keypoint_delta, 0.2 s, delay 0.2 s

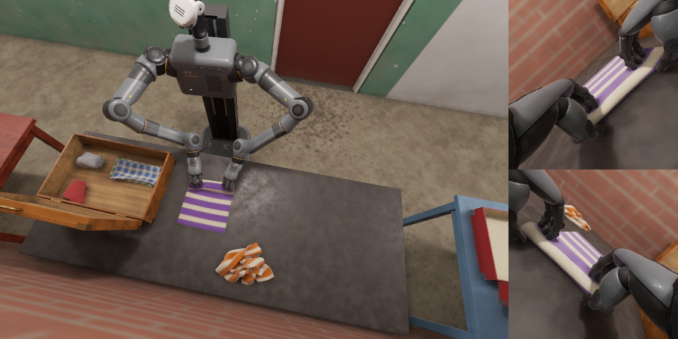R -260 1215 456, 3 95 -32, 6 -32 -95, 34, tips 17 22 123, 26 73 125, 6 73 124, -15 73 121. L -106 1215 435, -11 95 -30, 35 32 88, 35, tips 16 -22 123, 26 -73 125, 6 -73 124, -15 -73 121. Base. Camera 1999, 2 92 39, 100 -3 0

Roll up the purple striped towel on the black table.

R500504498500498492499502507t500504500i500495500m500495500r500495500 L502505500492497487498500503t501496500i500505500m500505500r500505500 B500500500
